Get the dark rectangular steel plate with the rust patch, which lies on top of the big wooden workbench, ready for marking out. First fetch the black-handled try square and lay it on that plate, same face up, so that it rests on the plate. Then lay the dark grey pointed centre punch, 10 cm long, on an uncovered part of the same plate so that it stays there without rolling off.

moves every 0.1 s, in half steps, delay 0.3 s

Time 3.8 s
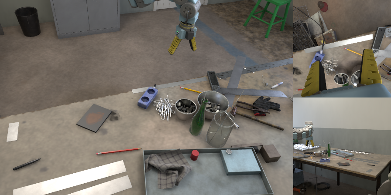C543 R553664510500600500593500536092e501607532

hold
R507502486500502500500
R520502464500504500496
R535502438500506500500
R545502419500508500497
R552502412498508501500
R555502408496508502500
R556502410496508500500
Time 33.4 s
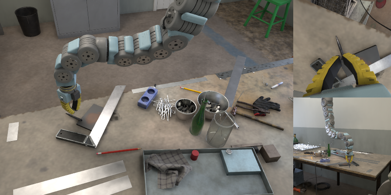C543 R432701439501600499556500583004e487627449

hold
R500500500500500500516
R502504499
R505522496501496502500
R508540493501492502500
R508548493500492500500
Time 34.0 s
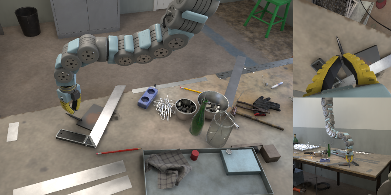C543 R432701439500600500556500583004e488626449

R502544495500494500500
R502532499
R500518500
R502508499
R502504499
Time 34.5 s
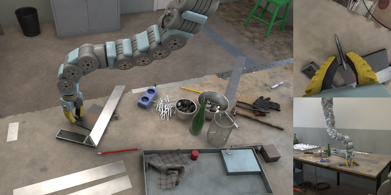C543 R434712438501600500552500586021e487629446

hold
R502502499500500500490
R502502499500500500490
R502502499500500500490
R501500502500500500494
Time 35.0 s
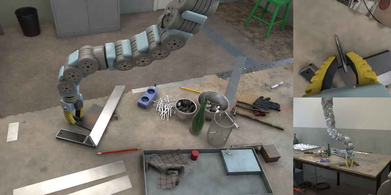C543 R433713438500600500551500586021e487630446

hold
R500500500500500500497
hold
hold
hold
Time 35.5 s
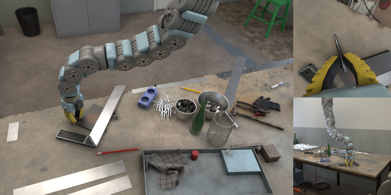C543 R434713438500600500551500586008e487630446

hold
R500486500
R500474500
R498470501
R496472500
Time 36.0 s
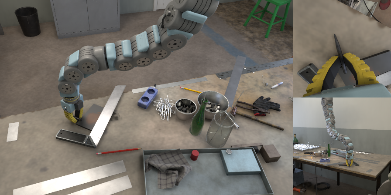C543 R434713438500600500551500586006e487630446

R498484501
hold
hold
hold
R506500500500508500500
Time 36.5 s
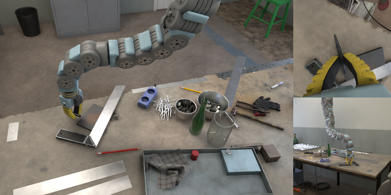C543 R434707438500600500551500586006e489628447

R511500500500518500500
R517500500500528500500
R516500498500534500500
R521502498500536500500
R520502501500536500500
R520502501500536500500
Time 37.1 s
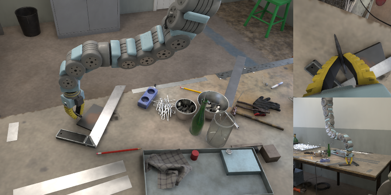C543 R436707438500600500562500579006e491629448

R516498498500534500500
R516498498500534500500
R519500499500536500500
R522502500499536498500
R522504500499536498500e520506485
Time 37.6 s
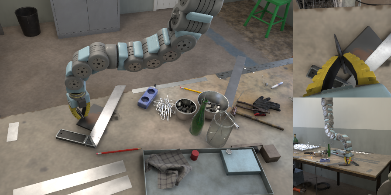C543 R441707437500600500585500553006e497632447

R519502499500536500500
R519500499500536500500
R519502499502534499500
R515506500502534499500
R512508497500528500500
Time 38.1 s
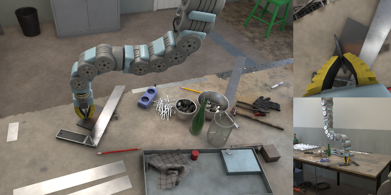C543 R446707437500600500598500521006e503633444

R509510501500522500500
R504514500500512500500
R504516500
hold
hold
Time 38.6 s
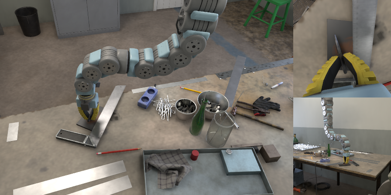C543 R450709437500600500600500492006e507635442

hold
R500500500
R500500500500500500504
hold
hold
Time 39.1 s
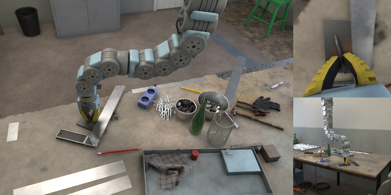C543 R451711437500600500600500491006e507636442

hold
R500500500500500500508
hold
R498494501500500500517
R494474500
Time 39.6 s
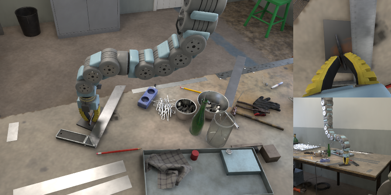C543 R451711437500600500600500491016e507636442

R485454500500500500523
R465442499
R443436497500500500523
R431432496
R431434496500500500523
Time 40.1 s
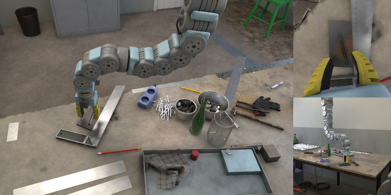C543 R449704437500600500600500491056e506634442

R447448498
R461462499
R480482499
hold
hold
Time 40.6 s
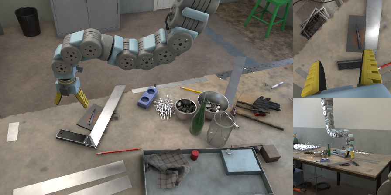C543 R432687436499600500600501491091e491625441

hold
hold
hold
hold
hold
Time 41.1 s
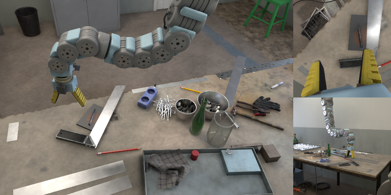C543 R431686436500600500600500491091e488623441

hold
hold
hold
hold
hold
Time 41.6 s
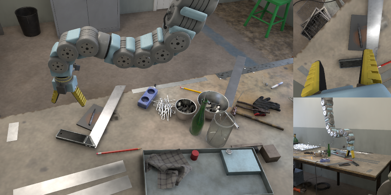C543 R431686436500600500600500491091e488623441

done
